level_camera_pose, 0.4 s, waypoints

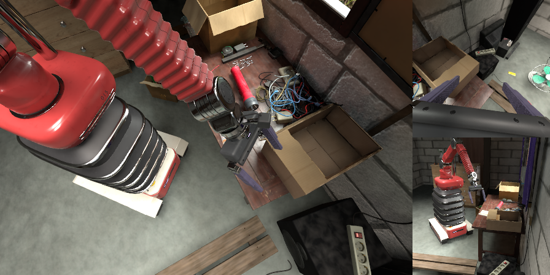R 128 546 155, 53 79 -30, -51 2 -86, 128. Camera 791, -8 91 42, 100 9 0
R532637289553579470449502414128

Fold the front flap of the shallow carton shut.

done
